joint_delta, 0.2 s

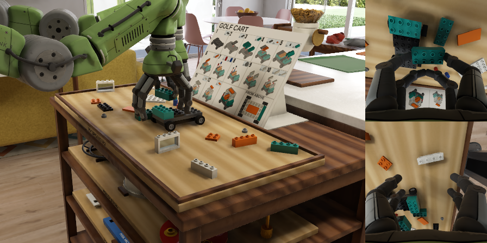R joints -9 -30 83 63 114 155 -52, 441 -139 104, 0 0 -100, -100 8 0, 99, tips 18 -57 147, 18 58 147, -18 57 147, -18 -57 147. L joints -21 15 53 42 123 144 64, 556 15 101, -1 1 -100, -17 99 1, 56, tips 18 40 146, 18 -33 146, -18 -5 139, -18 5 139. Torso joints 750. Base. Camera -14 -950 404, 50 80 -34, 85 -53 1

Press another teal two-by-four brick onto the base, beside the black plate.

R500500500500500500499499t500500500i500500500m500500500r500501500 L463598407469549436505485t500462488i500549477m500517491r500483491 B500500500
